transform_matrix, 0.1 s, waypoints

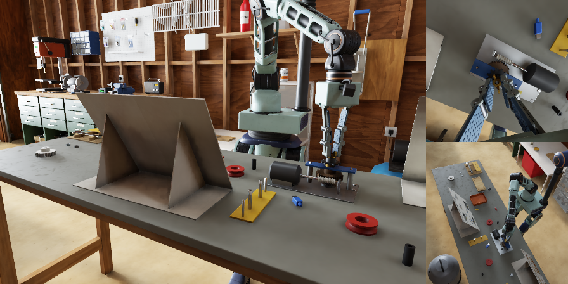R 465 315 113, 0 0 -100, 60 -80 0, 18. Base. Camera 1313 361 322, -87 -43 -24, -44 90 0
matrix: 0.802 0.598 -0.001 0.465 0.598 -0.802 0.003 0.315 0.001 -0.003 -1.000 0.113; gripper: 0.018
base: 0.000 0.000 0.000

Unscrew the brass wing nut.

matrix: 0.749 0.662 -0.005 0.465 0.662 -0.749 0.007 0.315 0.001 -0.009 -1.000 0.115; gripper: 0.002
